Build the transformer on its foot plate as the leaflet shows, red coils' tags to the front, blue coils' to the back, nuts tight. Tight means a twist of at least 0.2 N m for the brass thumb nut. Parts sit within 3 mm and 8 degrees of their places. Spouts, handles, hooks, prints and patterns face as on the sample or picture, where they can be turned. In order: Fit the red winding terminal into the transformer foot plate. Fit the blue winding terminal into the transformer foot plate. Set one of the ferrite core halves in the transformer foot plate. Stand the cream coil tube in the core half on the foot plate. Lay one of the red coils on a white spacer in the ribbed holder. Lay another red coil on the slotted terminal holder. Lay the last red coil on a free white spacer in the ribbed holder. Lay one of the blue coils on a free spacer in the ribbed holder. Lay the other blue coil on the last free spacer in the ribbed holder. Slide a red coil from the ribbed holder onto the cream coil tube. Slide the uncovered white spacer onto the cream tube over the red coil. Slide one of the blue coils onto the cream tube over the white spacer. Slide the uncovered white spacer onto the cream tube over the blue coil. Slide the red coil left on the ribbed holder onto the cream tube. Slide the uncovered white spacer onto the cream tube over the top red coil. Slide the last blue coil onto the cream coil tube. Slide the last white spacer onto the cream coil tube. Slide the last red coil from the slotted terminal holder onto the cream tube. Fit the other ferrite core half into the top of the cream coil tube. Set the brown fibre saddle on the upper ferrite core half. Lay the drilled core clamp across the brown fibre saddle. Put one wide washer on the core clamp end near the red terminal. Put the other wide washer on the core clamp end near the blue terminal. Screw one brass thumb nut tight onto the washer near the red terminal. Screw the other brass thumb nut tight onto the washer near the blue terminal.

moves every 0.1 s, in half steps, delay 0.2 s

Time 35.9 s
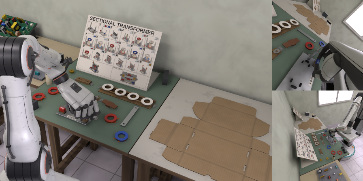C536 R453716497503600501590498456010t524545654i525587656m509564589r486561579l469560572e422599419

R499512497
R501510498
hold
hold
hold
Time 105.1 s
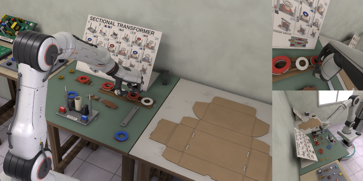C536 R501713540510599505591488540005t525548655i525586657m509562602r486557594l470556584e433603435

hold
hold
hold
R496484499500498500500
R492472499500492500500t500498500i500501500
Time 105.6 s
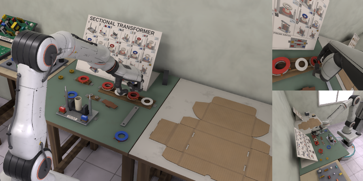C536 R501712540510599505591488540005t525548655i525586657m509562605r486557594l470556584e432603435

R479476498500482500500
R467490496500472500500
R460498497500468500500
R458500497500466500500
R457504496501464503500
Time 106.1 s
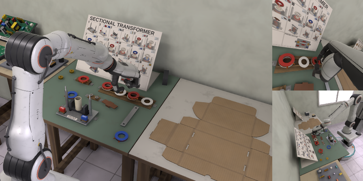C536 R494708540510599507581488557007t525546655i525587657m509562605r486557594l470556584e430601428

R457504496501464503500
R458502497501466503500
R460502497501466503500
R465502497501468503500
R467502498501472503500
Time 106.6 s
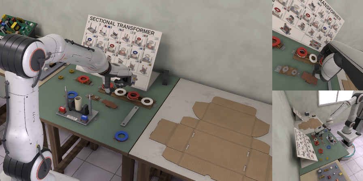C536 R483709540507599509558488581007t525546655i525587657m509562605r486557594l470556584e427600421

R468502498499476502500
R472502500499476502500
R472502500501476503500
R473502498501476503500
R470502499501476503500
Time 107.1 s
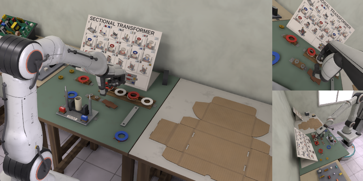C536 R474710540505599510536489593007t525546655i525587657m509562605r486557594l470556584e427599419

R466502500501474503500
R464502499499470502500
R460502497499468502500
R458502499501466503500
R457502500501464503500
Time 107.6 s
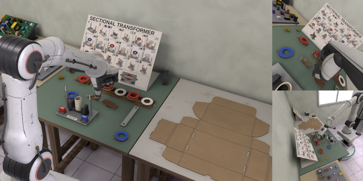C536 R465711540502599510511489599007t525546655i525587657m509562605r486557594l470556584e427599419

R457502500501464503500
R458502499500464504500
R458502499499464504500
R458502499499464502500
R458502499499464502500
